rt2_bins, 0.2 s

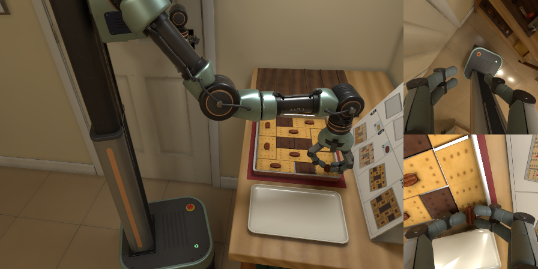R 553 -376 42, 0 0 -100, 84 -55 0, 12, tips 0 -16 130, 12 13 131, -12 13 131. L 200 244 97, 0 0 -100, 34 -94 0, 45, tips 0 32 145, 12 -30 146, -12 -30 146. Base. Camera 125 -990 728, 8 78 -62, 99 -15 -6

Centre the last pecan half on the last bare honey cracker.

0 138 150 126 129 127 157 255 128 128 128 128 128 128 128 128 128 128 128 128 128 128 128 162 128 128 128 128 128 128 128 128 128 128 128 128
